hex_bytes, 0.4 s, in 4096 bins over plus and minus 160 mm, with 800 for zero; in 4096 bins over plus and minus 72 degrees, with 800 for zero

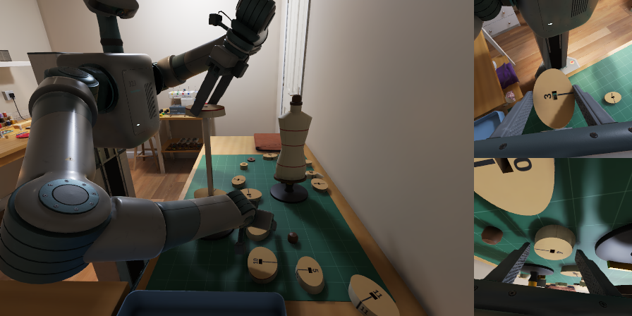R 64 504 622, 28 69 66, -92 0 38, 91. L -92 123 643, -52 83 21, 38 0 93, 79. Base. Camera 528, -1 40 92, 100 2 0

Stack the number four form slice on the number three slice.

80C8018037FD7FB8006E06F57FE984800800800758800800800
